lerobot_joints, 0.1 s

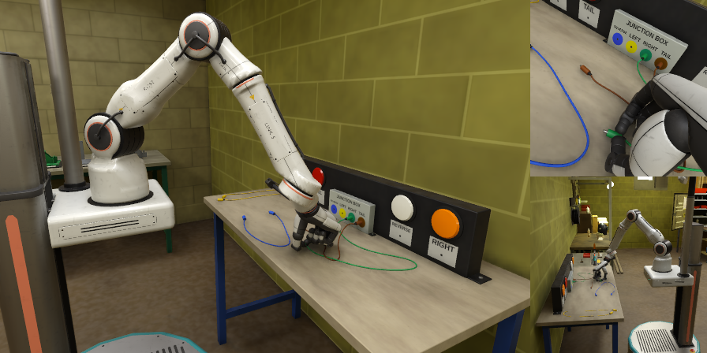R joints 40 43 108 -98 -48 84, 549 -200 -4, -8 28 -96, 97 25 0, 0, tips 25 54 153, 26 78 155, 9 62 94, -14 58 84, -30 58 76. Torso joints 526. Base. Camera 23 -972 452, 44 87 -24, 89 -45 1
{"j1.pos": 40.2, "j2.pos": 43.2, "j3.pos": 108.0, "j4.pos": -97.7, "j5.pos": -48.4, "j6.pos": 83.8, "grip.pos": 0, "thumb_x.pos": 24.8, "thumb_y.pos": 53.5, "thumb_z.pos": 153.4, "index_x.pos": 26.2, "index_y.pos": 78.4, "index_z.pos": 155.4, "middle_x.pos": 8.9, "middle_y.pos": 61.8, "middle_z.pos": 94.2, "ring_x.pos": -13.8, "ring_y.pos": 58.0, "ring_z.pos": 84.3, "little_x.pos": -30.4, "little_y.pos": 57.8, "little_z.pos": 76.1, "t1.pos": 525.7, "forward.pos": 0.0, "left.pos": 0.0, "turn_left.pos": 0.0}

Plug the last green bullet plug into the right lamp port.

{"j1.pos": 40.3, "j2.pos": 42.6, "j3.pos": 108.2, "j4.pos": -98.1, "j5.pos": -48.7, "j6.pos": 84.5, "grip.pos": 0, "thumb_x.pos": 26.8, "thumb_y.pos": 69.9, "thumb_z.pos": 146.0, "index_x.pos": 29.1, "index_y.pos": 63.9, "index_z.pos": 146.4, "middle_x.pos": 8.9, "middle_y.pos": 62.8, "middle_z.pos": 90.2, "ring_x.pos": -13.8, "ring_y.pos": 59.0, "ring_z.pos": 80.3, "little_x.pos": -30.4, "little_y.pos": 58.8, "little_z.pos": 73.1, "t1.pos": 525.6, "forward.pos": 0.1, "left.pos": 0.1, "turn_left.pos": 0.0}
